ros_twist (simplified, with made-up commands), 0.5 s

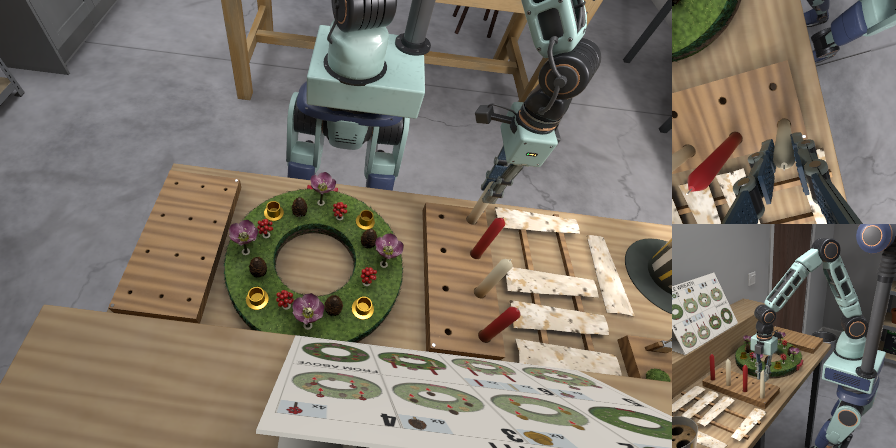R 315 311 113, 0 0 -100, -100 0 0, 21. Base. Camera 853 7 716, -56 0 -83, -11 99 7

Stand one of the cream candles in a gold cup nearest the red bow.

twist: {linear: {x: 0.009, y: -0.008, z: 0.113}, angular: {x: 0.00, y: 0.00, z: 0.00}}
gripper: {position: 0.015}
cmd_vel: {linear: {x: 0.000, y: 0.000}, angular: {z: 0.000}}
